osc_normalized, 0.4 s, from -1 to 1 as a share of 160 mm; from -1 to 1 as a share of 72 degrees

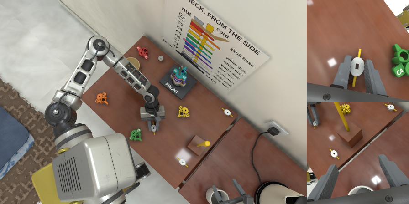R 442 -316 187, 18 66 -73, 96 -27 0, 74. L 332 40 17, -27 -56 -79, -90 43 0, 24. Base. Camera 263 -67 1117, 12 19 -97, 86 -52 0

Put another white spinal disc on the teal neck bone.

[0.000, 0.000, 0.000, 0.000, 0.000, 0.000, -0.34, 0.018, 0.005, 0.209, 0.000, 0.000, 0.014, 0.81, 0.000, 0.000, 0.000]
